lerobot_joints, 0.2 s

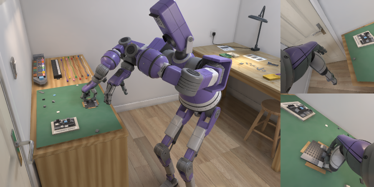R joints 89 97 -78 116 50 -48 65, 440 -462 21, 1 3 -100, 91 -42 0, 5, tips 17 31 107, 18 59 109, 7 45 63, -10 43 56. L joints 132 16 -78 99 66 -98 79, 532 -39 250, 0 0 -100, -100 0 0, 96, tips 15 12 123, 21 -106 124, 4 -106 125, -13 -107 122. Torso joints 364. Base. Camera 1119 753 766, -61 -65 -46, -73 68 0
{"right_j1.pos": 88.6, "right_j2.pos": 96.6, "right_j3.pos": -77.8, "right_j4.pos": 116.2, "right_j5.pos": 49.9, "right_j6.pos": -47.6, "right_j7.pos": 64.9, "right_grip.pos": 6, "right_thumb_x.pos": 17.4, "right_thumb_y.pos": 31.4, "right_thumb_z.pos": 107.0, "right_index_x.pos": 18.3, "right_index_y.pos": 59.1, "right_index_z.pos": 108.5, "right_middle_x.pos": 6.6, "right_middle_y.pos": 44.7, "right_middle_z.pos": 63.0, "right_ring_x.pos": -10.2, "right_ring_y.pos": 43.5, "right_ring_z.pos": 55.7, "left_j1.pos": 132.3, "left_j2.pos": 16.2, "left_j3.pos": -77.6, "left_j4.pos": 99.0, "left_j5.pos": 66.1, "left_j6.pos": -98.0, "left_j7.pos": 78.5, "left_grip.pos": 100, "left_thumb_x.pos": 15.1, "left_thumb_y.pos": 12.0, "left_thumb_z.pos": 123.1, "left_index_x.pos": 21.1, "left_index_y.pos": -105.7, "left_index_z.pos": 124.2, "left_middle_x.pos": 4.0, "left_middle_y.pos": -106.3, "left_middle_z.pos": 125.3, "left_ring_x.pos": -12.5, "left_ring_y.pos": -106.9, "left_ring_z.pos": 121.6, "t1.pos": 363.6, "forward.pos": 0.0, "left.pos": 0.0, "turn_left.pos": 0.0}

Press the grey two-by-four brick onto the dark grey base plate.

{"right_j1.pos": 88.8, "right_j2.pos": 96.4, "right_j3.pos": -77.3, "right_j4.pos": 117.1, "right_j5.pos": 48.5, "right_j6.pos": -49.4, "right_j7.pos": 65.5, "right_grip.pos": 9, "right_thumb_x.pos": 17.4, "right_thumb_y.pos": 29.4, "right_thumb_z.pos": 106.9, "right_index_x.pos": 17.3, "right_index_y.pos": 63.1, "right_index_z.pos": 108.5, "right_middle_x.pos": 6.6, "right_middle_y.pos": 43.7, "right_middle_z.pos": 65.0, "right_ring_x.pos": -10.2, "right_ring_y.pos": 42.5, "right_ring_z.pos": 57.7, "left_j1.pos": 132.3, "left_j2.pos": 16.2, "left_j3.pos": -77.6, "left_j4.pos": 99.0, "left_j5.pos": 66.1, "left_j6.pos": -98.0, "left_j7.pos": 78.5, "left_grip.pos": 100, "left_thumb_x.pos": 15.1, "left_thumb_y.pos": 12.0, "left_thumb_z.pos": 123.1, "left_index_x.pos": 21.1, "left_index_y.pos": -105.7, "left_index_z.pos": 124.2, "left_middle_x.pos": 4.0, "left_middle_y.pos": -106.3, "left_middle_z.pos": 125.3, "left_ring_x.pos": -12.5, "left_ring_y.pos": -106.9, "left_ring_z.pos": 121.6, "t1.pos": 363.6, "forward.pos": 0.1, "left.pos": 0.1, "turn_left.pos": 0.0}
